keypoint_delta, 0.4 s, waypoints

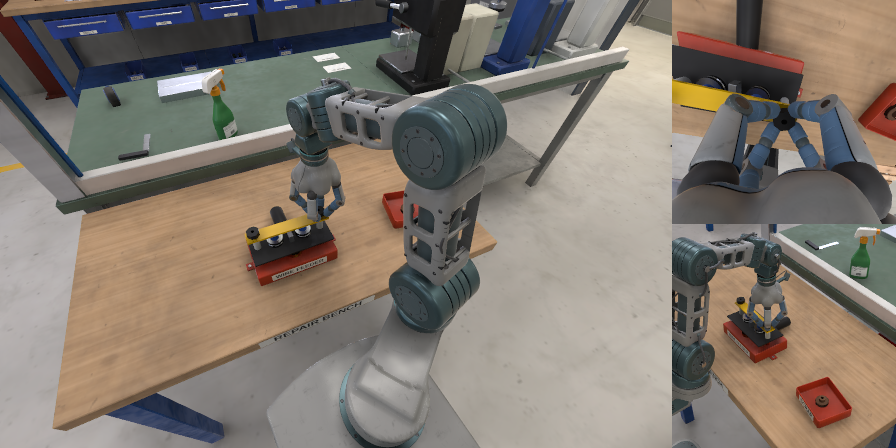R -45 550 511, 0 100 0, 99 0 -15, 22, tips 0 -20 156, 21 0 157, 0 21 157, -20 0 157. Base. Camera 688, 0 76 65, 100 0 0

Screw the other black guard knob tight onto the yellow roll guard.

R500499501516500514484500483t500499500i501500500m500501500r499500500 B500500500
